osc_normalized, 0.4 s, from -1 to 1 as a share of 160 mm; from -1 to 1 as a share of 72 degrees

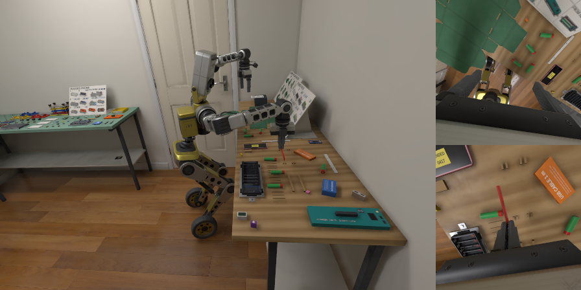R 337 -532 91, 0 0 -100, 94 -35 0, 3. L 337 -53 288, 0 0 -100, 0 -100 0, 110. Base. Camera -164 -1367 612, 18 87 -46, 96 -25 -9

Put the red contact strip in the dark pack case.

[-0.433, -0.177, 0.003, 0.000, 0.000, 0.000, 1.00, 0.000, 0.000, 0.000, 0.000, 0.000, 0.000, -1.00, 0.000, 0.000, 0.000]
